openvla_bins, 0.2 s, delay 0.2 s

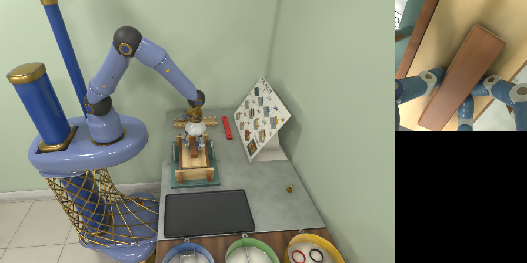R -12 69 1085, -3 80 60, 100 -2 7, 24, tips 0 -28 147, 10 13 142, -10 13 142. Base. Camera 817, -2 -80 -60

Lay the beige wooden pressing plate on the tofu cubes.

128 131 131 128 128 128 17 128 128 128 128 128 128 128 128 128 128 128 128
